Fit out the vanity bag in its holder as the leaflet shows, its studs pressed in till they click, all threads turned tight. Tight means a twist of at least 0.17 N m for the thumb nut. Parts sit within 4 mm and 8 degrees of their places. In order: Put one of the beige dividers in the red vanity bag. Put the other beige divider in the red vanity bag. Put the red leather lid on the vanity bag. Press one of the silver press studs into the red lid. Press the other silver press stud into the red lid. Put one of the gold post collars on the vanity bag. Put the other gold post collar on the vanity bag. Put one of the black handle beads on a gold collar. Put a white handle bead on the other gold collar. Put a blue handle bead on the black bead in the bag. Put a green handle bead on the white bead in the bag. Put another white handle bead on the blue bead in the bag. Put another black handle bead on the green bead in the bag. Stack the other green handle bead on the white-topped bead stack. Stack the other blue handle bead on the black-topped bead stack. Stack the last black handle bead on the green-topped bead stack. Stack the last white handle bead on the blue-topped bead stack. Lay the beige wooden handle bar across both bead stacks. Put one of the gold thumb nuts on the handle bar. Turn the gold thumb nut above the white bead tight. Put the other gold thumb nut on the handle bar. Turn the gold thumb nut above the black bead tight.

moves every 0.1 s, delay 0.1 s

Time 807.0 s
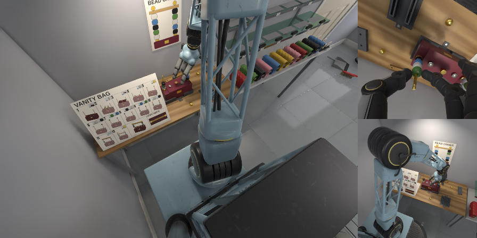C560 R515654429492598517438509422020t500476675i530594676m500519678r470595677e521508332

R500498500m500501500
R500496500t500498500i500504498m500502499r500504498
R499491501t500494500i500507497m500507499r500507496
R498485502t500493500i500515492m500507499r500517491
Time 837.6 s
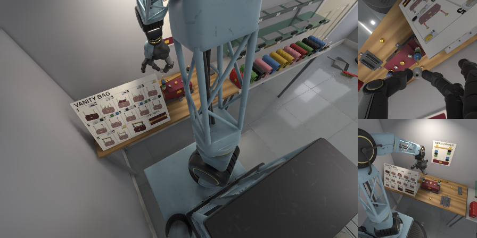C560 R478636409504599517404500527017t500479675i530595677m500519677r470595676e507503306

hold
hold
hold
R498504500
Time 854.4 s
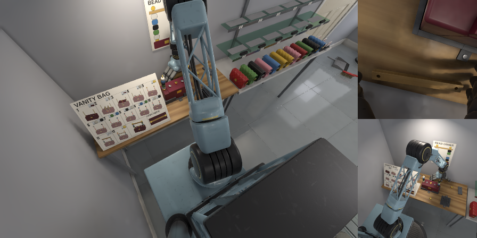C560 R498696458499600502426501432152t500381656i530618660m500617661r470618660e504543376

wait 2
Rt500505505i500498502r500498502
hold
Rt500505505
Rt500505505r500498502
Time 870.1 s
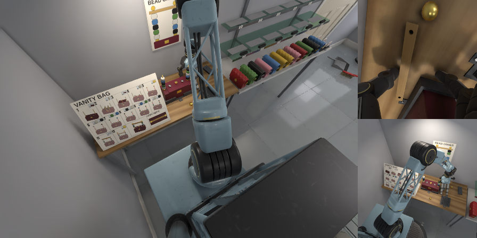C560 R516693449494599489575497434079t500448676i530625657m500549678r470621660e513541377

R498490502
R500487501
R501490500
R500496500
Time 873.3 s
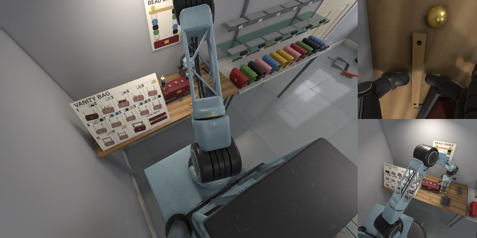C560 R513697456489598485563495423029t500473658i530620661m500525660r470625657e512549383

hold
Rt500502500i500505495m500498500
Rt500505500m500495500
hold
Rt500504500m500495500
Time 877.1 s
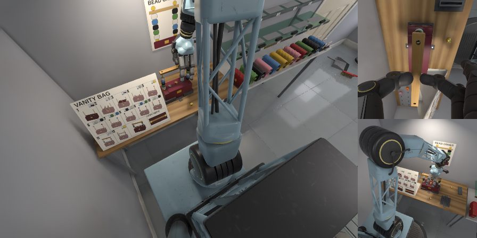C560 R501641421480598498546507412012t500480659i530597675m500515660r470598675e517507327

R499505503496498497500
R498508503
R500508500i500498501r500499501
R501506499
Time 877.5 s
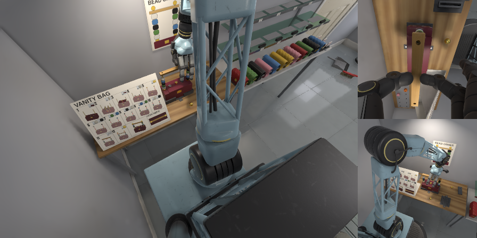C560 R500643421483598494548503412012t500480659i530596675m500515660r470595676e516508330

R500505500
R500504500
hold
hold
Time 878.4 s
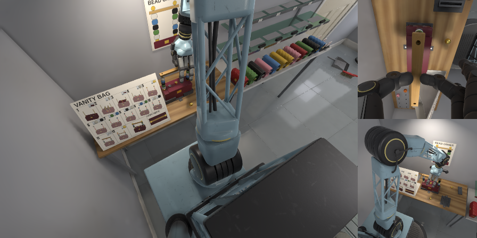C560 R500644421483598494548503412012t500480659i530595676m500515660r470594676e515509331

R500496500500500500500
hold
hold
hold
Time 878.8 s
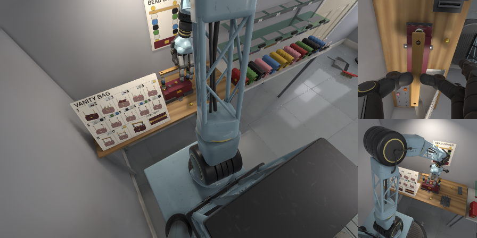C560 R500642421483598494548503412012t500480659i530595676m500515660r470594676e516508330

R501502500506500504500
R501503500511500506500
R502503499509500505500
R501505499
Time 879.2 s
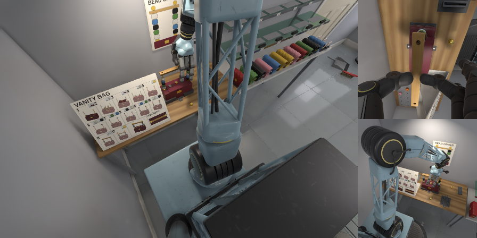C560 R500642422479598501548511413012t500480659i530595676m500515660r470594677e518507327

R500507500
R500507499
hold
hold
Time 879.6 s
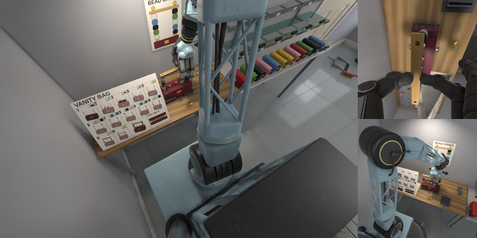C560 R501645421477597504548515414012t500480659i530595676m500515660r470594677e518507327

hold
R500503500
R500506500
R500508500
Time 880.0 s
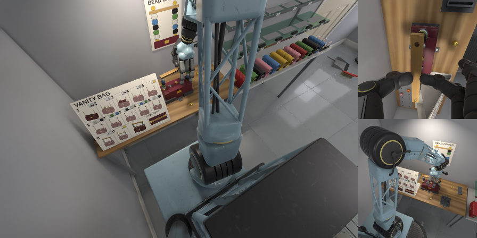C560 R501646421477597504548515413012t500480659i530595676m500515660r470594677e518507328

R500507500
R500505500500500500500m500477486
hold
hold
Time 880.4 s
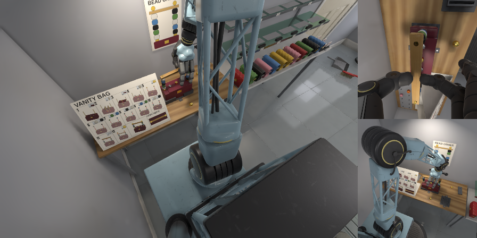C560 R501647421477597504547515413012t500479659i530595676m500514659r470594677e518507329

hold
Rt500513492m500482491
R500501500t500505498m500494498
Rt500499500m500499500
R499500500500500500500m500501500
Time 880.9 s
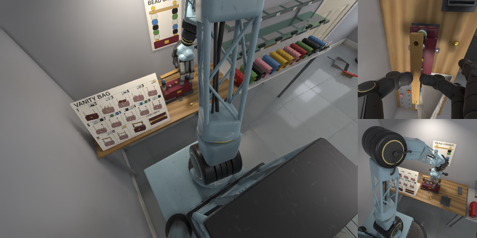C560 R501647421477597504547515413012t500479660i530595676m500514660r470594677e518507329

Rt500499500
Rt500498500m500502500
Rt500497499i500508496m500504500r500509496
Rt500495499i500519490m500508500r500519490
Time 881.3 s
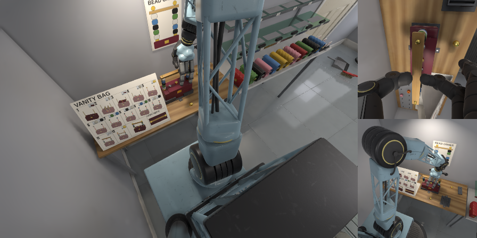C560 R501647421477597504547515413016t500477659i530596676m500516660r470596676e518507329

Rt500494499i500520488m500509501r500519489
Rt500496499i500517489r500515490
Ri500512491m500504500r500511491
Ri500509492m500502500r500510492
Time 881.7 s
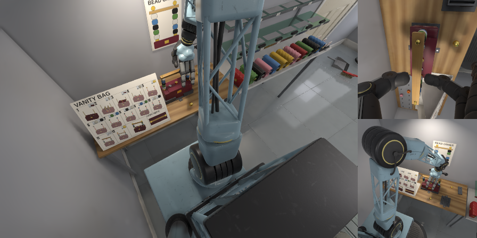C560 R501647421477597504547515413029t500473658i530619662m500524660r470616664e518507329

R500499500i500505495r500508493
R500493500i500503497
R501486500i500503497
R501482500i500503497
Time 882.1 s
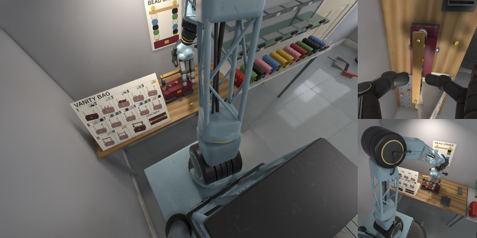C560 R501645421477597504547515413030t500472658i530620661m500525660r470624657e519507327

R500483500i500503497
R500489499i500503497
Ri500506494
hold
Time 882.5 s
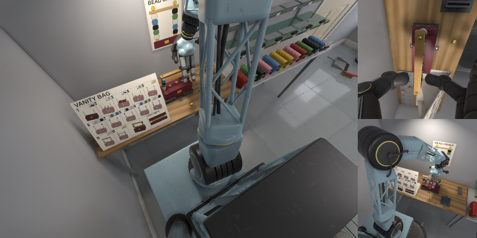C560 R501640421477597504547515413030t500472658i530618663m500525660r470624657e519506324

hold
Rt500499502m500502502
Rt500488511m500513510
Rt500467520m500535519
Rt500451519m500553517
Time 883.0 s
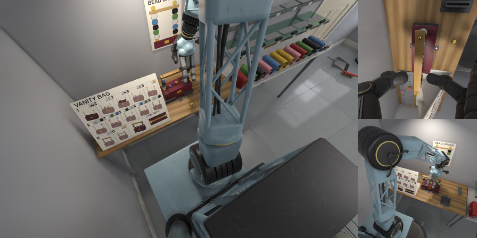C560 R501640421477597504547515413043t500466664i530619662m500532667r470624657e519506324

Rt500451509m500547508
Rt500463500m500532500
Rt500479496m500515497
hold
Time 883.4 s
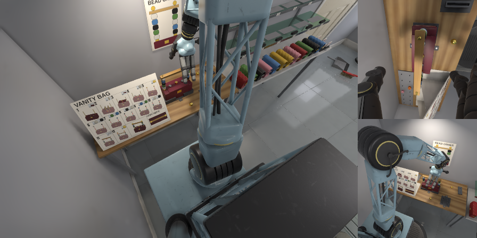C560 R501640421477597504547515413152t500410677i530619662m500588679r470624657e519506324

hold
R506500492501496499500t500501499m500498499
R514500481502492497500t500505500m500494500
R525501466503487495500t500508500m500491500
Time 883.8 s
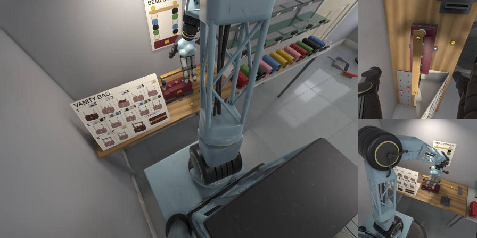C560 R502640419478597504551515415152t500409676i530619662m500588678r470624657e520505323

R532504456503482493500t500510500m500490500
R534510454502480492500t500510499m500490500
R531519459501480491500t500509499m500490500
R523534472499482490500t500507500m500490500
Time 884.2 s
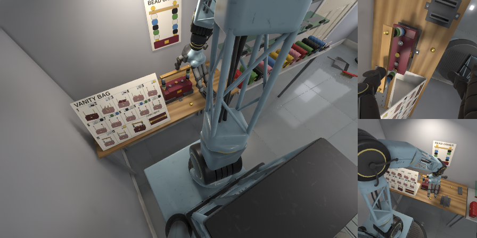C560 R517644400487599504574512434129t500422676i530619662m500574678r470624657e526501309

R516547485498485489500t500506500m500489500
R508555495498489491500t500507500m500488500
R504556498498493494500t500507500m500488500e485516549
R502556500499497497500t500508500m500488500e488519552
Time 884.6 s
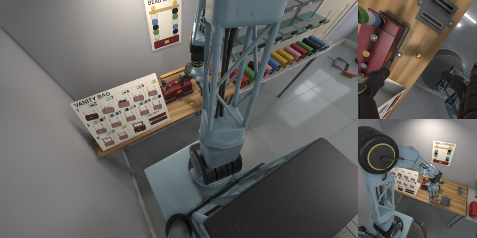C560 R522665396499600500585501448108t500430676i530619662m500560678r470624657e521505324

R501556500t500508500m500489500e490521552
R500546500t500509500m500489500e493519542
R499531500t500509500m500488500e497514528
R500515500t500509499m500488500
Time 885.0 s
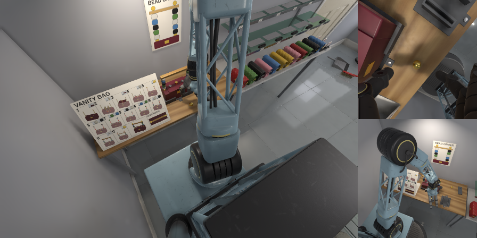C560 R522685396500600500586500449086t500438676i530619662m500547678r470624657e518513342

Rt500509500m500488500
Rt500509500m500488500
Rt500509500m500488500
Rt500510500m500495500
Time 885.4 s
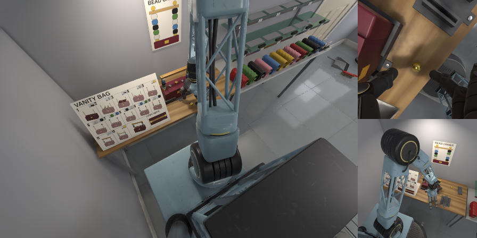C560 R522686396500600500586500448062t500448676i530619662m500533678r470624657e518514343

Rt500511500m500495500
Rt500512500
Rt500512500
R500503500t500512500
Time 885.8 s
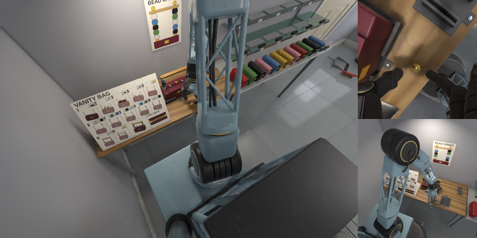C560 R522686396500600500586500448047t500458676i530619662m500529678r470624657e518514343

R499508500t500503499i500505495m500494499r500500501
R499512500t500501500i500506495m500499500
R500513500500500499500t500503500m500501500
R500512500t500504499m500497499
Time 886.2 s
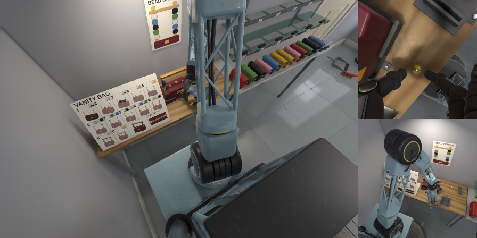C560 R522690396500600500586500448038t500465676i530620661m500526678r470625657e517515346

R500511500t500512497i500499500m500484495r500496504
R500507500t500502500i500501499m500501500r500500499
R500503500t500501501r500501499
Rm500510503
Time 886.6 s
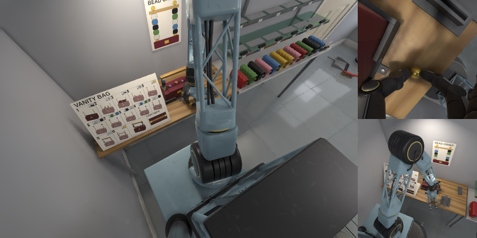C560 R522693396501600500586500448029t500471675i530624658m500523677r470623658e516518350

hold
Rm500500501
Rt500504500m500496500
Rt500506500m500494500
Rm500494500
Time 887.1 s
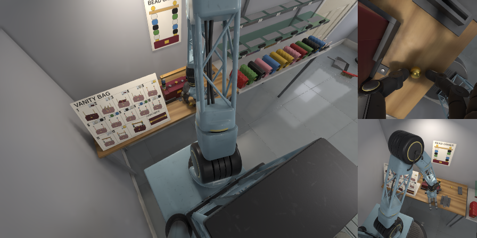C560 R522693396501600500586500448031t500471676i530625657m500525678r470625657e517518350

Rt500505500m500494500
Rt500506500m500494500
Rt500502500m500498500
Rt500504498i500498501m500494497r500498501
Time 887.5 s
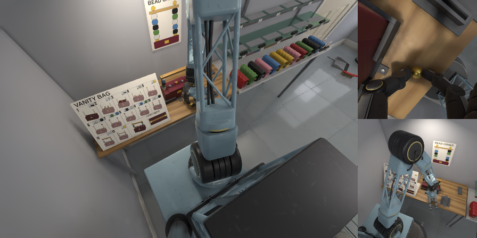C560 R522693396501600500586500448021t500476677i530625657m500520679r470625657e517518350

Rt500508497i500495504m500487495r500494505
Rt500512495i500493506m500481492r500493506
Ri500492506r500492506
R500494500t500512496i500492506r500492506
R500487500i500492506r500492506
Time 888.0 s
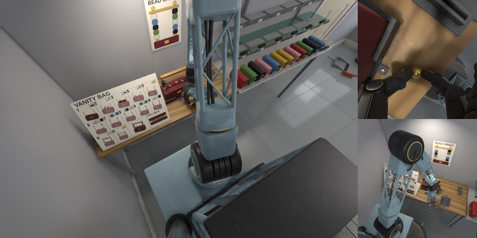C560 R522693396501600500586500448018t500477676i530615664m500519678r470615664e516518349

R500483500500499500500i500492505r500492505
R499484499500497500500i500492505r500492505
R497481500500492500500i500492505r500492505
R495474499501486500500i500492505r500492505
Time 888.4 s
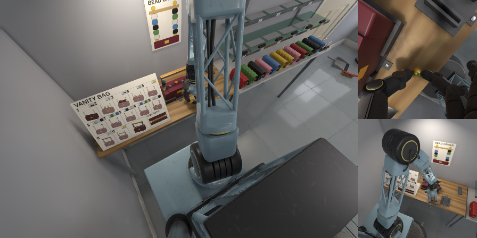C560 R521686395500600500588500453018t500477676i530606670m500519678r470606670e517514342

R491467499501477500500i500492505r500492505
R488463498501469499500i500492504r500493504
R486463499501465499500
R486464499501463499500
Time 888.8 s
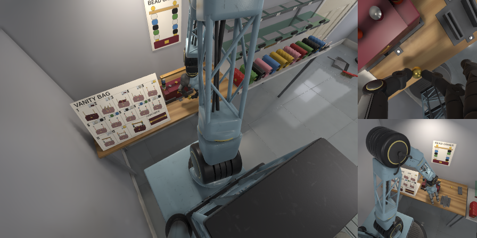C560 R517671395501600503600499492018t500477676i530597675m500519678r470598675e520507328

R486464499501463499500i500497501
R486465499501463499500
R486465499500463498500
R486466500500463498500
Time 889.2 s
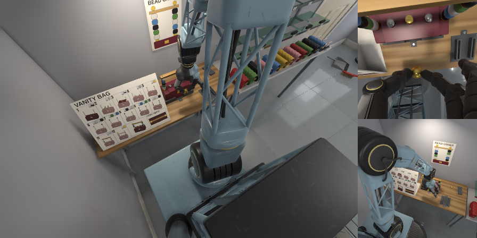C560 R511658395501600505592497539018t500477676i530594676m500519678r470597676e523503317

R485467500500463498500
R485468500500464498500
R484472503500464498500
R482478506499463498500
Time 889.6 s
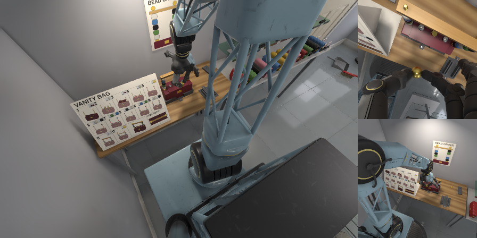C560 R504643395502600506553494585018t500477676i530594676m500519678r470597676e526500304

R481484509499463498500
R481488511498463499500
R481490511498463499500
R480491512498463499500
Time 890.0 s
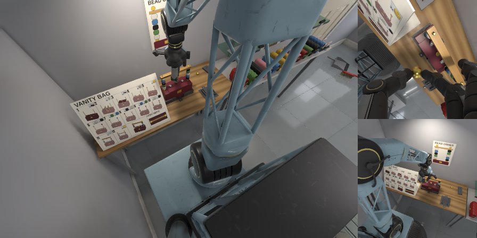C560 R497637399501600505508495600018t500477676i530594676m500519678r470597676e525500305

R479492512498463499500
R480492512498463499500
R480492512498464499500
R480492512498464500500
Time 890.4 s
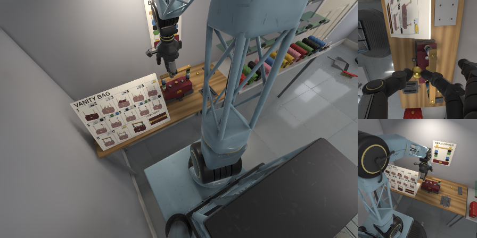C560 R488633404501600503449498586018t500477676i530594676m500519678r470597676e523502311

R480494511498464500500
R482497511499466500500e500504516
R485501509499472501500
R489507507499479501500
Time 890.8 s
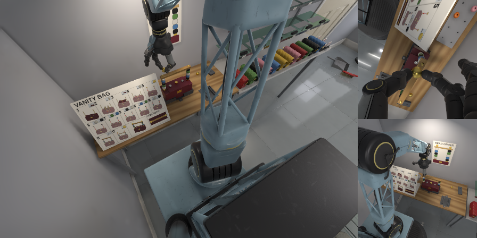C560 R480632408500600501415500553018t500477676i530594676m500519678r470597676e522503318

R493512504499487500500
R496515502500494500500
R499511501
hold
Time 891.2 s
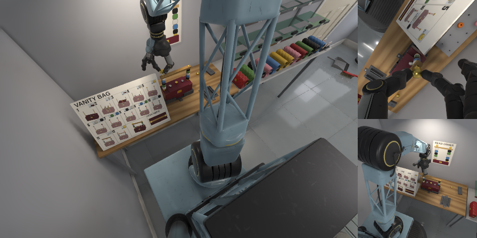C560 R478637409500600500409500541018t500477676i530594676m500519678r470597676e521505322

hold
hold
R501504499500499500500
R501508499
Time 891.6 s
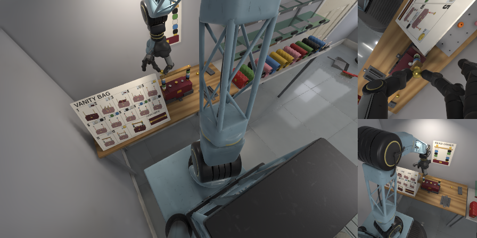C560 R478638409500600500409500541018t500477676i530594676m500519678r470597676e521505323

R500509499
R500507500
R500505500
R500505500
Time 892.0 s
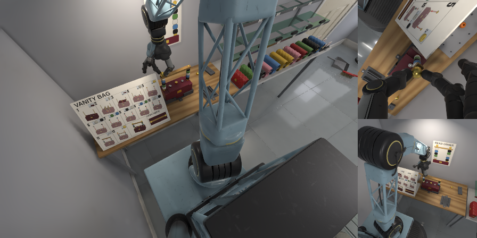C560 R478641409500600500409500541018t500477676i530594676m500519678r470597676e521506324

hold
hold
hold
hold
R500500500500511500500t500517493i500502499m500475489r500500499
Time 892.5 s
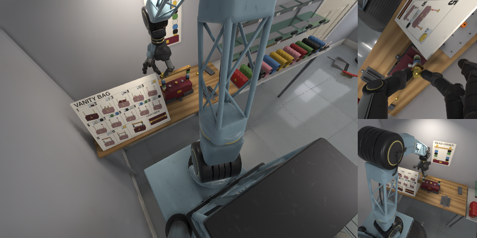C560 R478642409500600500409500541018t500477676i530594676m500518678r470597676e521506325

R500500500500524500500t500520491m500470486
R500500500500535500500i500501500r500499500
R500500500500540500500t500520492m500470486r500498501
R500500500500543500500
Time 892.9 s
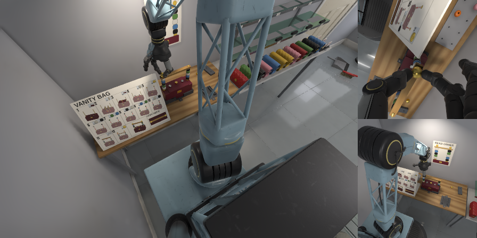C560 R478642409500600500430500572017t500478675i530596676m500518678r470596675e519506324

R500500500500544500500
R500500500500544500500
R500500500500543500500
R500500500500539500500
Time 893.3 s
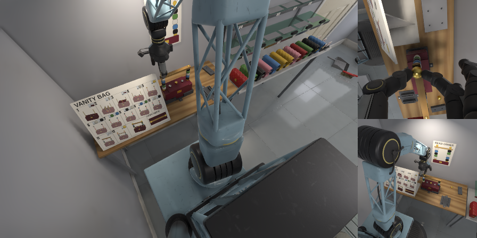C560 R478642409500600500487500599017t500478675i530595676m500518678r470594676e516506323

R500500500500524500500
hold
hold
Rt500519492i500499500m500471487
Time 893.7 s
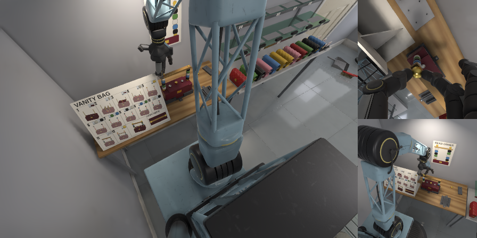C560 R478642409500600500516500599017t500478675i530595676m500518678r470594676e516506323

R500500500500497500500t500509497m500486495
R500499500500493500500t500499500i500501500m500499500
R500499500500486500500i500501500m500501500
R500499500500479500500
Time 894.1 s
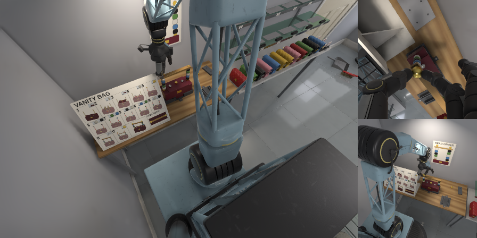C560 R478642409500600500509500600020t500476676i530596676m500519678r470594676e516506323

R499499500500469500500t500499500m500500499
R499500500500460500500m500501500
R500500500500456500500t500495500m500504500
R500500500500456500500
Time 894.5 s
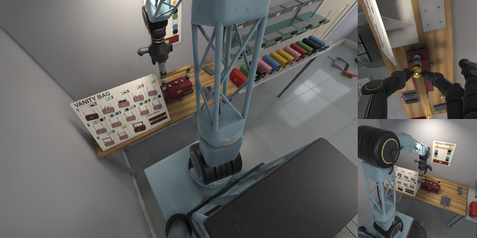C560 R478642409500600500461500592022t500475676i530596676m500521678r470594676e518506324

R500500500500457500500i500502499r500502499
R500500500500457500500t500499500i500515492m500503500r500515492
R500500500500456500500i500520488r500520489
R500500499500456500500i500520487r500522486
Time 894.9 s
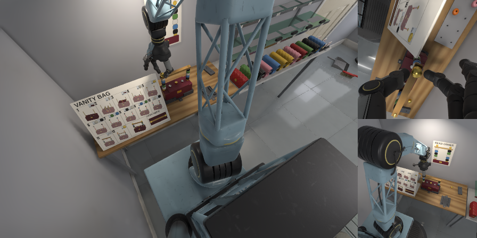C560 R478641409500600500414500551030t500471676i530604672m500525678r470602673e520506324

R500500499500456500500i500515488r500516489
R500500500500459500500i500510492r500511491
R500500500500474500500i500507494
R500500500r500502498
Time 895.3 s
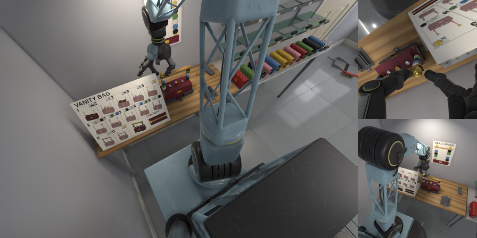C560 R478641409500600500400500498031t500472676i530621660m500526678r470622660e522506325

Rr500505496
Rr500505496
Rt500501500m500498500
R500500500500501500500t500505500m500495500
